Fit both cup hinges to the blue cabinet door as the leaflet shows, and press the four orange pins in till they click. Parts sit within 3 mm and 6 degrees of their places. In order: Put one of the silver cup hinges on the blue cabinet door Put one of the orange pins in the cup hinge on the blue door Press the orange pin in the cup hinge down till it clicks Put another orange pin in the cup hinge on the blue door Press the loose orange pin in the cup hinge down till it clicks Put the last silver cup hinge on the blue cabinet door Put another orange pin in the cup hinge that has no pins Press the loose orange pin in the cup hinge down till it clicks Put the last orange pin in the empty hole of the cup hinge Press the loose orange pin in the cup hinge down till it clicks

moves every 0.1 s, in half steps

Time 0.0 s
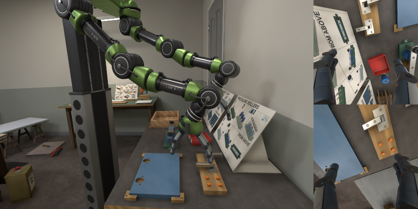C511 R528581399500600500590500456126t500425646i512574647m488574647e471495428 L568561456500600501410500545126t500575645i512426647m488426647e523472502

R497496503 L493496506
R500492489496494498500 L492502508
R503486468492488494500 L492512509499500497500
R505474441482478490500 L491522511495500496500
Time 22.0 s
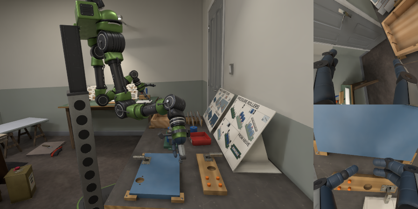C511 R519594414500600503490497599030t500476629i512523630m488523630e456551485 L485551644576551541469583454126t500575645i512426647m488426647e384554596

R604506436496486498500
R595510441496486498500
R582514450496488498500
R560518462496490498500
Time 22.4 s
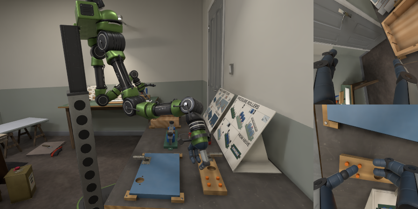C511 R538596402499600502481498598030t500476629i512523630m488523630e469545474 L485551644576551541469583454126t500575645i512426647m488426647e384554596

R540518473
R521514487496496498500
R509506495
hold
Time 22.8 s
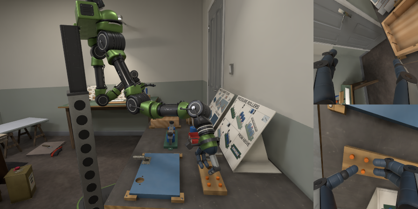C511 R544599398500600500478500598030t500476629i512523630m488523630e473542471 L485551644576551541469583454126t500575645i512426647m488426647e384554596

hold
hold
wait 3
R495496502
hold
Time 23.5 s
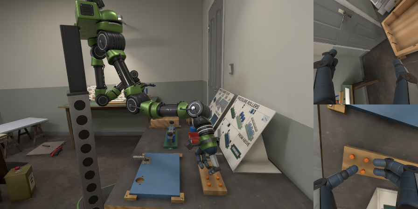C511 R544599399500600500478500598030t500476629i512523630m488523630e473543471 L485551644576551541469583454126t500575645i512426647m488426647e384554596

hold
hold
hold
R498512499t500505500i500495500m500495500
R498526499
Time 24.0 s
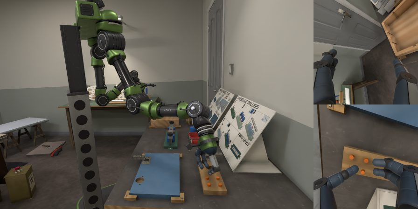C511 R544600399500600500478500598026t500478629i512521630m488521630e473543471 L485551644576551541469583454126t500575645i512426647m488426647e384554596

R498536499t500501500i500500501m500500501
R498534499t500502499i500498499m500498499
R497530501t500500501i500499500m500499500
R497524501t500503499i500498499m500498499
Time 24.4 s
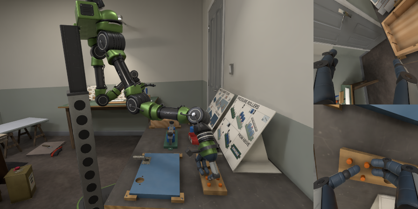C511 R544606398500600500478500598022t500480629i512519630m488519630e474542471 L485551644576551541469583454126t500575645i512426647m488426647e384554596

R497516501t500503498i500498499m500498499
Rt500501500i500499500m500500501
R499502502i500500501m500500501
hold
Rt500503501i500497501m500496500
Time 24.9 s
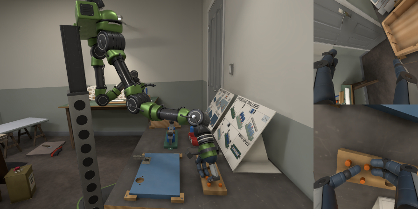C511 R544608398500600500478500598019t500482629i512518631m488518631e474542471 L485551644576551541469583454126t500575645i512426647m488426647e384554596

R497500501t500504501i500495500m500495500
Rt500504501i500495500m500495500
Rt500505500i500495500m500495500
Rt500505500i500495500m500495500
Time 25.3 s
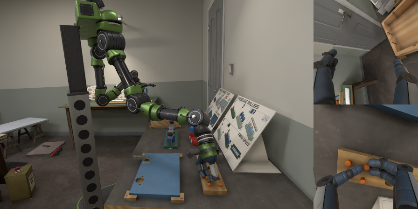C511 R544608398500600500478500598008t500487629i512512631m488512631e474542471 L485551644576551541469583454126t500575645i512426647m488426647e384554596

Rt500505500i500495500m500495500
Rt500504501i500495500m500495500
Rt500499501i500495500m500495500
Rt500501499i500499499m500499499
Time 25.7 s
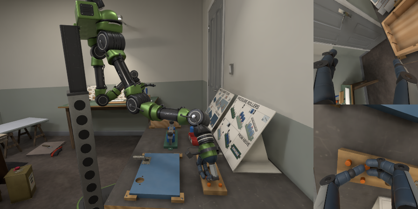C511 R544608398500600500478500598001t500490630i512508632m488508632e474542471 L485551644576551541469583454126t500575645i512426647m488426647e384554596

Rt500503498i500498498m500498498
hold
Ri500497498
hold
Rm500498499
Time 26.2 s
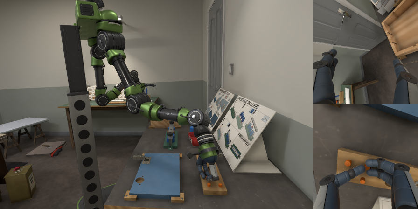C511 R544608398500600500478500598001t500490629i512508631m488508631e474542471 L485551644576551541469583454126t500575645i512426647m488426647e384554596

hold
hold
R497490501
R497480501
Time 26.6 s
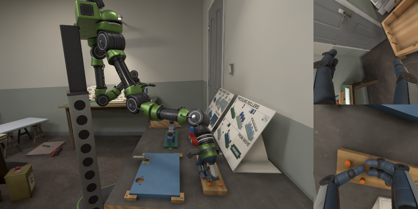C511 R544608398500600500478500598001t500490629i512508630m488508631e474542471 L485551644576551541469583454126t500575645i512426647m488426647e384554596

R497470501
R495462502
R481458514
R465452526
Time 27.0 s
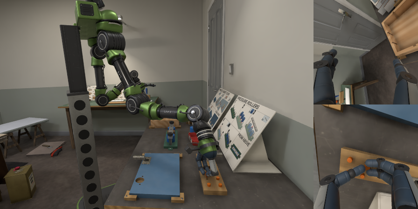C511 R543602399500600500478500598000t500490629i512508630m488508631e472543472 L485551644576551541469583454126t500575645i512426647m488426647e384554596

R439454546500502500500
R419458563502504501500
R400468577502504501500
R392474584502504501500
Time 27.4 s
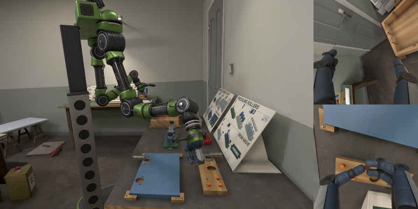C511 R531595408500600500480500598000t500490629i512508630m488508631e462549480 L485551644576551541469583454126t500575645i512426647m488426647e384554596

R386482588500504500500
R386488588500506500500
R386494588
R386498588502506501500
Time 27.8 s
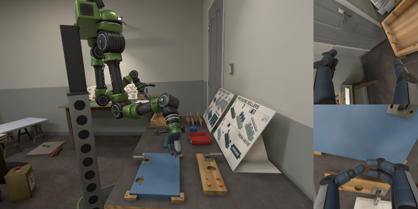C511 R513593423501600499482501598000t500491629i512508630m488508631e444554495 L485551644576551541469583454126t500575645i512426647m488426647e384554596

R386502588
R387506587502504501500
R395510579502504501500
R407516569
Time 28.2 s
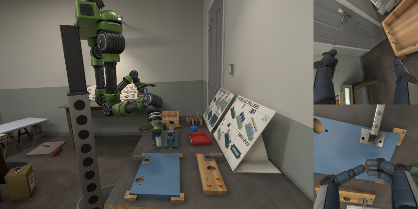C511 R494594437501600500485500599000t500491629i512508630m488508631e427553510 L485551644576551541469583454126t500575645i512426647m488426647e384554596

R430522553502504501500
R452524536
R474518519
R488510508
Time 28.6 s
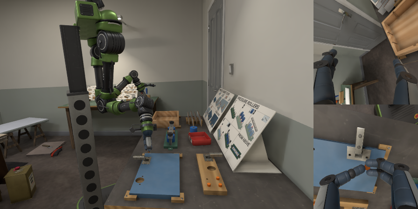C511 R485598445501600501486499599000t500491629i512508630m488508631e417550518 L485551644576551541469583453126t500575645i512426647m488426647e384554596

hold
hold
hold
hold
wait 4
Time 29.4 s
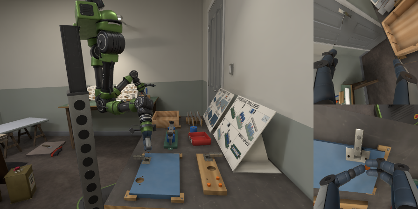C511 R484598445500600501486499599000t500491629i512508630m488508631e417550518 L485551644576551541469583453126t500575645i512426647m488426647e384554596

R501510498
R501520498498500499500
R499526497
R498526499
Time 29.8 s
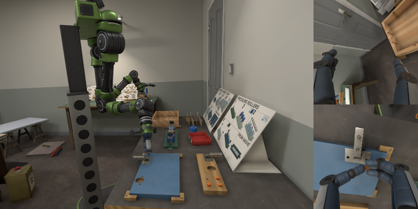C511 R485601445500600500486500599000t500491629i512508630m488508631e417550518 L485551644576551541469583453126t500575645i512426647m488426647e384554596

R498522499
R498516499
R498512499
R498510499
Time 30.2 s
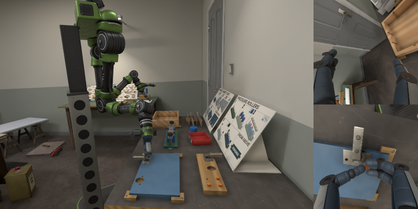C511 R485604445501600500486500599000t500491629i512508630m488508631e417550519 L485551644576551541469583453126t500575645i512426647m488426647e384554596

R498508499
R498508499
R498508499
R498510499
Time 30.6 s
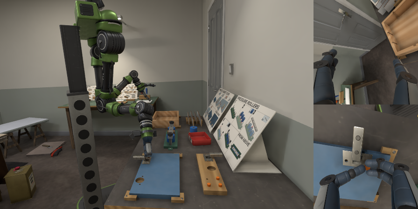C511 R485605445501600500486500599000t500491628i512507630m488508630e417550519 L485551644576551541469583453126t500575645i512426647m488426647e384554596

hold
R500508500
hold
hold
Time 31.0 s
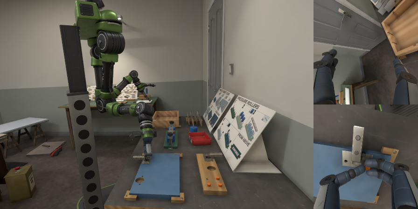C511 R485606445501600500486500599000t500491628i512507629m488508630e417550519 L485551644576551541469583453126t500575645i512426647m488426647e384554596

hold
Rm500498499
R497502501t500499500i500501501m500501500
Rt500495501i500506501m500506500
Rt500492501i500509501m500509500
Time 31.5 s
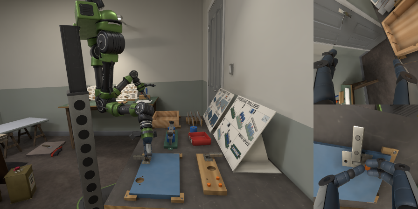C511 R485606445501600500486500599002t500489629i512508630m488509630e417550519 L485551644576551541469583453126t500575645i512426647m488426647e384554596

Rt500492501i500510501m500509501
hold
Rt500498500i500503500m500502500
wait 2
R498498499
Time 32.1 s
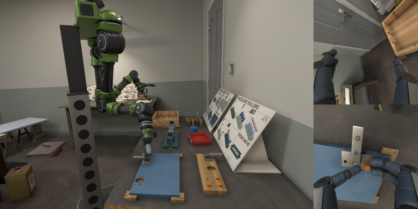C511 R485606445501600500486500599018t500482629i512517631m488517630e417550519 L485551644576551541469583453126t500575645i512426647m488426647e384554596

R498494499
R498486499
R500478500
R498478504
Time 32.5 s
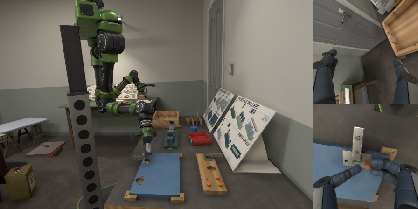C511 R485604445501600500487500599018t500482629i512517631m488517630e417550519 L485551644576551541469583454126t500575645i512426647m488426647e384554596

R497482507
R497490507
hold
hold
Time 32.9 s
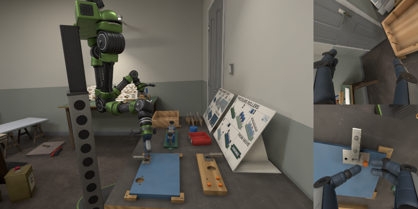C511 R484602446501600500486500599018t500482629i512517631m488517630e416550519 L485551644576551541469583453126t500575645i512426647m488426647e384554596

hold
Rt500504500i500496500m500496500
Rt500505500i500495500m500495500
Rt500505500i500495500
Rt500505500i500495500m500495500
